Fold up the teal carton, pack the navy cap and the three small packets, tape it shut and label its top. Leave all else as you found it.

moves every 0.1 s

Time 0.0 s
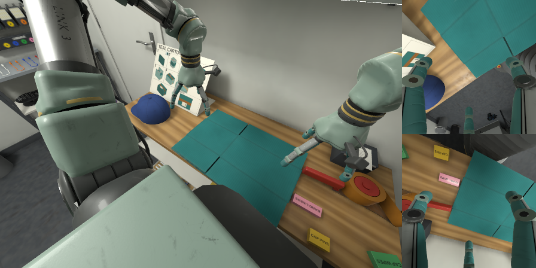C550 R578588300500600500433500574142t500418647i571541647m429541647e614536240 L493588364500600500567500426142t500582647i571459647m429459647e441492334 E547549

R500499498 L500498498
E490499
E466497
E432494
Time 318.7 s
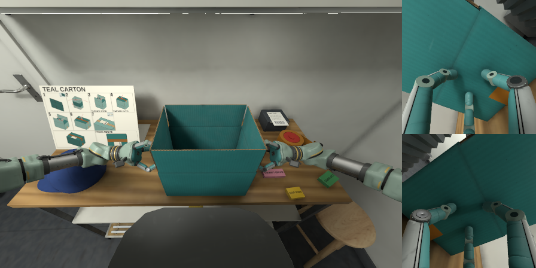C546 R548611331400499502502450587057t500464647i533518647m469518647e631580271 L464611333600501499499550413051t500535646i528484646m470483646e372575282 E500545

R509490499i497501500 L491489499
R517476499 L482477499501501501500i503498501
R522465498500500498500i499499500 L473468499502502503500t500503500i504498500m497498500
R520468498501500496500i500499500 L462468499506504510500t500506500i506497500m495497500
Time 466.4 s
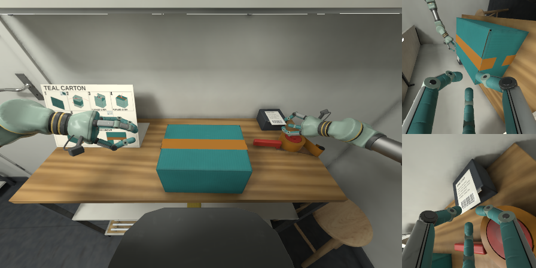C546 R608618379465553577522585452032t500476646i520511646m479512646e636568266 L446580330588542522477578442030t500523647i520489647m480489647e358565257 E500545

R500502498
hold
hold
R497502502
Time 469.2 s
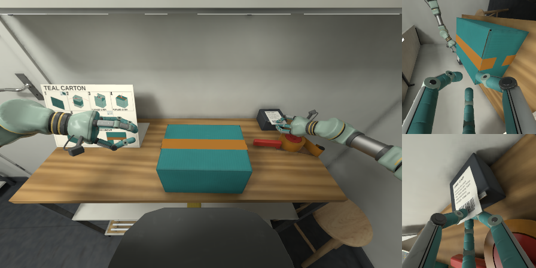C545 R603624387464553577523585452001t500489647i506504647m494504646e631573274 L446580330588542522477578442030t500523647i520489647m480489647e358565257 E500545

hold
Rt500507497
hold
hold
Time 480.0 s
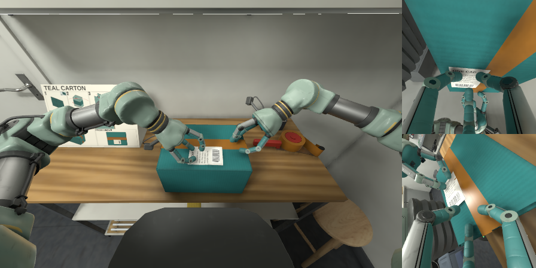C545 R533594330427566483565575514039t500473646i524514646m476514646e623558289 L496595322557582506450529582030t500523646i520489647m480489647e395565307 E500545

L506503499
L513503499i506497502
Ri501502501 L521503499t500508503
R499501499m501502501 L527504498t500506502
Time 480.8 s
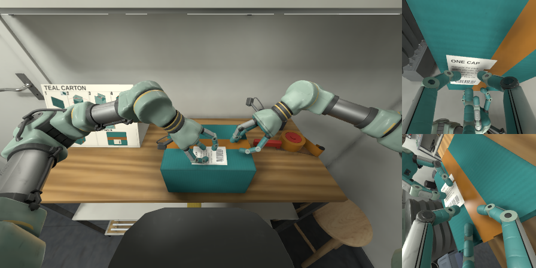C545 R533595331428567484566574514037t500473646i523512646m477513646e624559289 L507594322557582507450528582034t500526648i522487647m480489647e406564314 E500545

Ri503504501m499504501 L534504497i501500501
L530499497t500500501i501501500
Ri503504501m498504501 L522489498t500499500i501501500
R500496498t500498500i504505501m496505501 L505479496t500506500i506497500m495497500
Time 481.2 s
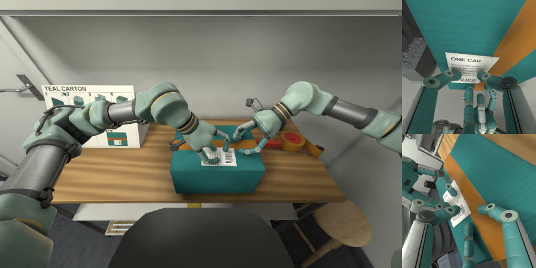C545 R533596331427567484565574514038t500473646i524513646m477513646e623559289 L516595321557582506450528582033t500526648i522488648m480489647e415564317 E500545

R502482498 L478469492t500505499i504497499
R509467496t500492500i510510501m490509501 L455465487m495497500
R520455493i508506500m492505500 L440464483t500505499i505497499m493496500
R530451490t500493501i505502500m494502500 L435464481
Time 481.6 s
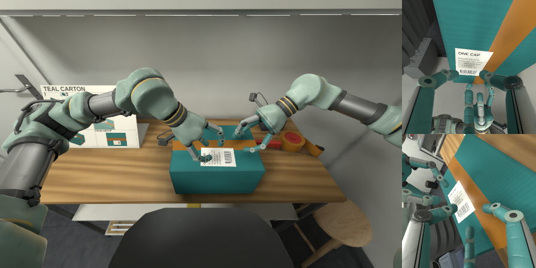C546 R535588330427567483565574514056t500466646i532520647m470520647e624555286 L506585318557582506450529582046t500532647i527485647m474485647e405558313 E500545

R537453489t500493501i504500500m495501500 L436465482t500509500i509495500m491495500
R535459490t500493500i504501500m495501500 L444469484t500505500i505497500m495497500
R527469493 L457476488t500507500i506496500m493496500
R517479495 L471484491
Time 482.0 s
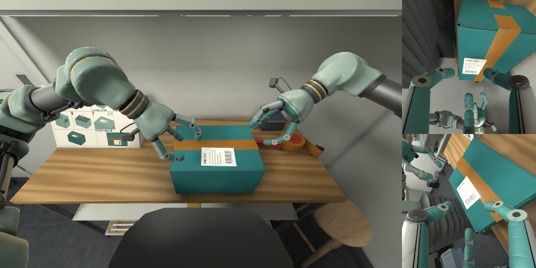C545 R547576327427567484565574514067t500458647i536521647m464521647e629550281 L488576314557582506450529582063t500540647i534480647m466480647e389554304 E500545

R509488497 L484491495m497498500
Ri501500500
hold
hold
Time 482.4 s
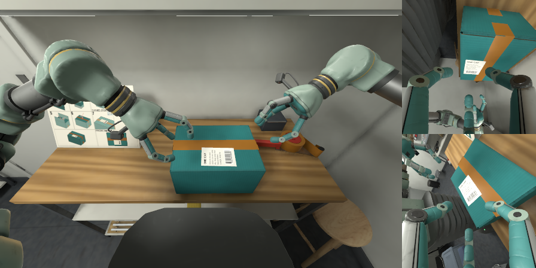C546 R549573327427567483565574514069t500457646i537521647m463521647e630549279 L484574313557582506450529582069t500543647i537479646m463479647e386553301 E500545

hold
hold
L504501500t500497500i497502500m503502500
L510504502t500492498i490506498m510506498
R499499499 L522510505t500495500i496503500m504503500
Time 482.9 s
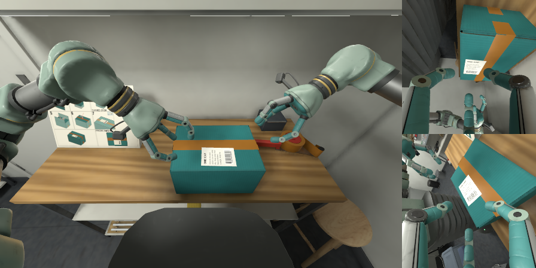C546 R549573327427567483565574514069t500457646i537521647m463521647e630549279 L485574313557582506450529582062t500540646i533481646m467481646e387553302 E500545

L534516508501499500500t500490498i489507497m512507497
L544521510t500498501i499500501m501501501
L550524511501498500500t500493501i498501501m503501501
L552526512500498500500t500497501i498501502m502501502
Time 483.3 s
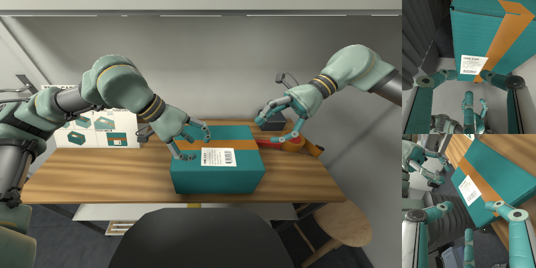C546 R549573327427567483565574514069t500457646i537521647m463521647e630549279 L499581317557582507449529581047t500531647i528484646m473484646e398556310 E500545

L552526512500498500500t500495500i493504500
L549526511t500495500i496502500m505503500
L544526509501498500500t500495500i496502500m505503500
L534524505t500497499i497502499m504502498
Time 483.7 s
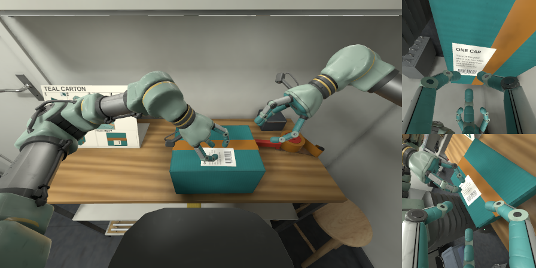C546 R549573327427567483565574514069t500457646i537521647m463521647e630549279 L514590320556582507448529580035t500525647i522487646m478487647e412560316 E500545

L524521502t500488496i485509494m515509493
L513519500t500498500i498501500m501501500
L505516499t500494498i492504497m508505497
L501511499t500504502i505497503m495497503
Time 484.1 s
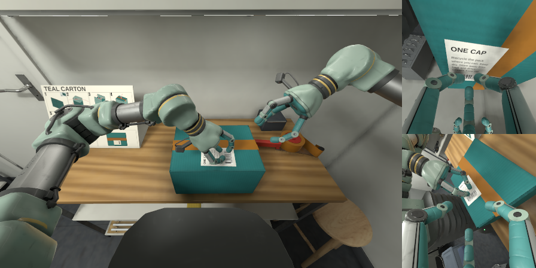C546 R549573326427567483565574514069t500457646i537521647m463521647e630549279 L519596321556582508447528580018t500519645i514492644m486492644e418565318 E500545

L499505499
L500498499
L502494499t500505502i504498501m497498501
L509494499t500506502i504498501
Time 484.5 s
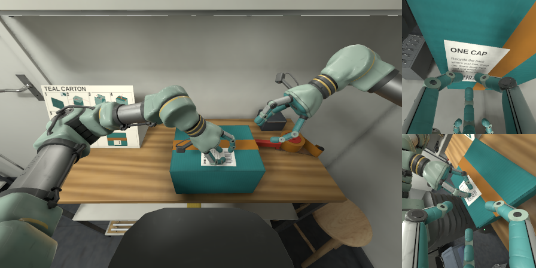C546 R549573327427567483565574514069t500457646i537521647m463521647e630549279 L520596321556582509447528580028t500522646i519489646m481489646e418565318 E500545

L514495499t500505502
L513500499t500501500i501500500
L508505498t500499500
L503506499
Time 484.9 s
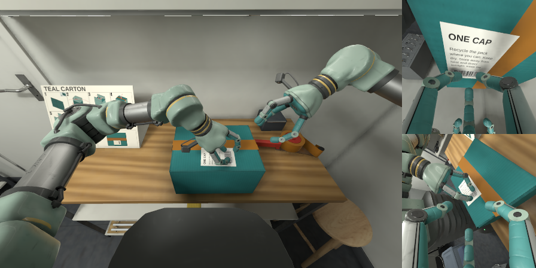C546 R549573327427567483565574514069t500457646i537521647m463521647e630549279 L523596321557582509447528580030t500523646i520488646m480489646e422565319 E500545

L500504498t500499500
L501500498
L503496498
L510495498t500501501
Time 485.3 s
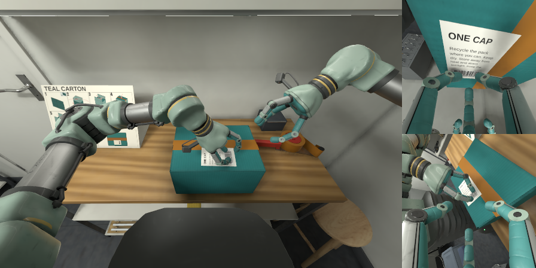C546 R549573327427567483565574514069t500457646i537521647m463521647e630549279 L524596321556582509447528580029t500522646i520489646m480489646e423565319 E500545

L515496499t500502501i500500501
L513501499t500501500
L508505499
L502506499
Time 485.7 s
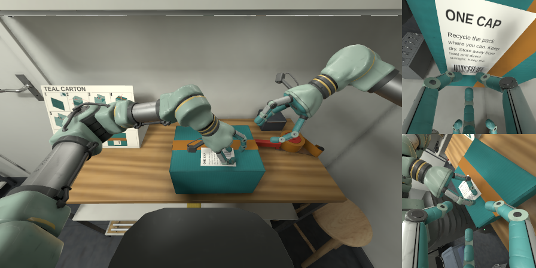C546 R549573327427567483565574514069t500457646i537521647m463521647e630549279 L528596321557582509447528580029t500522646i519488647m480489646e427565320 E500545

L500504498
L501500498
L500494498499500500500t500502501i502500500
L494484497t500503501i503500500e494489500
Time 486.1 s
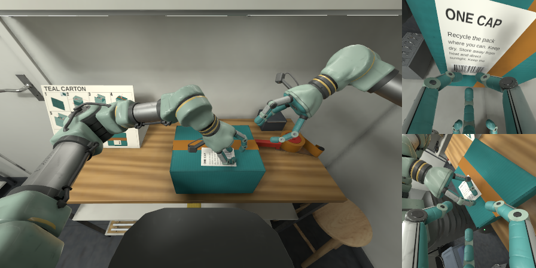C546 R549573327427567483565574514069t500457646i537521647m463521647e630549279 L528596321556582508447528580030t500523646i520488647m480489646e427565320 E500545

L483473496t500506501i505498500m496498500e485482499
Re499498502 L466465491t500506500i506497500m494497500e469478495
L450463486t500503500i503498500m496498500e456478489
Re499495501 L440461482t500508500i508495500m492495500
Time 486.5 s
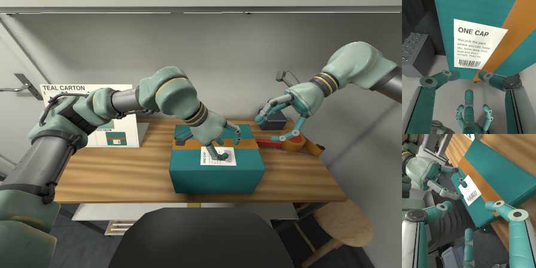C546 R549571327427567484565574514069t500457646i537521647m463521647e630547279 L518584319557582508447528580041t500529647i525486647m475486647e420557319 E500545

L435463480t500503500i503498500m497498500
L436464480t500510500i509495500m491494500
L440467481t500503500i503498500m497498500
L451473484t500509500i508496500m492495500
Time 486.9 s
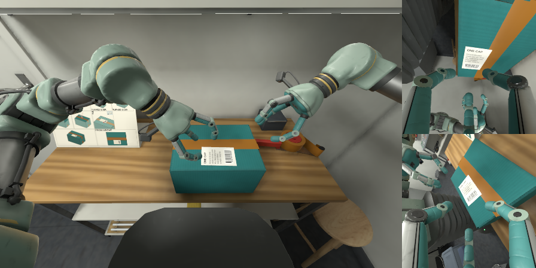C546 R549572327427567483565574514069t500457646i537521647m463521647e630547279 L501575314557582509447528580058t500537647i532482647m468481647e402551312 E500545

L464480488i505497500
L479488492
Lm498499500
L496497498
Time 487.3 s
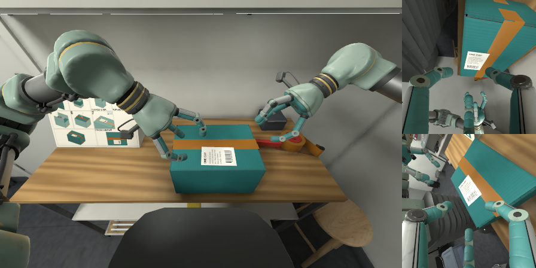C546 R549572327427567483565574514069t500457646i537521647m463521647e630547279 L492570311557582508447528580069t500543647i537479647m463479647e394549307 E500545

hold
hold
hold
hold
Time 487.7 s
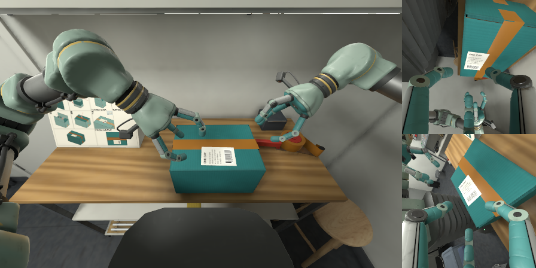C546 R549572327427567483565574514069t500457646i537521647m463521647e630547279 L492570311557582508447528580069t500543647i537479647m463478647e394549307 E500545

hold
hold
hold
hold
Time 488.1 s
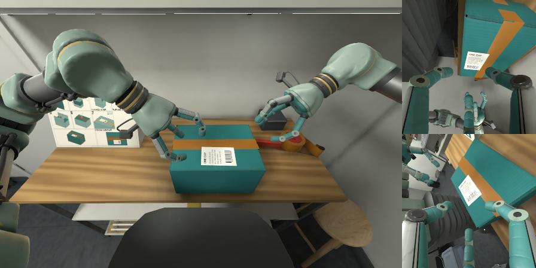C546 R549572327427567483565574514069t500457646i537521647m463521647e630547279 L492570311557582508447528580069t500543647i537479647m463478647e394549307 E500545

done
